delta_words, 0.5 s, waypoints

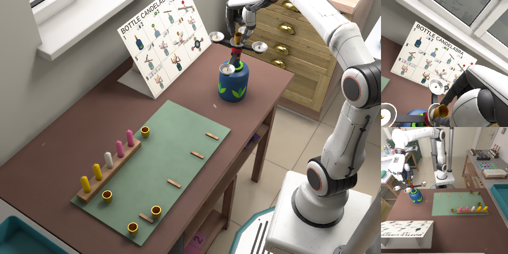R 174 876 1199, -1 100 0, -68 -1 73, 10, tips 21 44 177, 22 89 178, 9 63 99, -14 59 88, -30 58 79. Camera 1934, 1 75 66, 100 -1 0

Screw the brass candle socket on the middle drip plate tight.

R near 1 tipaway 0 open 3t486500499i514501500m500500500r500500500l500500500
